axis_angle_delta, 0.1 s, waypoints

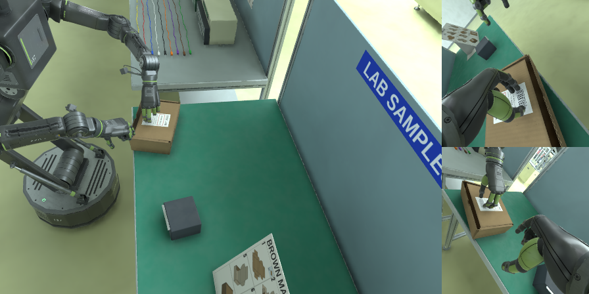R 488 -293 192, 13 12 -98, 71 68 18, 49, tips 15 3 125, 15 90 126, 6 44 75, -10 40 66, -22 40 59. L 527 -66 97, 0 1 -100, -17 99 1, 35, tips 15 -23 124, 23 -72 126, 6 -74 126, -10 -41 66, -21 -39 60. Base. Camera 809 -1049 1117, 3 64 -77, 99 6 10

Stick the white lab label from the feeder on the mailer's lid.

right position: -0.1 0.0 0.0; rotation: -0.16 -0.86 -0.48 0.6; thumb: 0.0 0.0 0.0; index: 0.0 0.0 0.0; middle: 0.0 0.0 -0.1; ring: 0.0 0.0 0.0; little: 0.0 0.0 -0.1
left position: -0.2 1.4 4.1; rotation: -0.06 0.13 0.99 0.3; gripper: 4.0; thumb: 0.0 0.5 0.0; index: 0.0 -0.4 0.0; middle: 0.0 -0.2 -0.1; ring: 0.0 0.0 0.0; little: 0.0 0.0 -0.1
base: 0.0 0.0 0.0
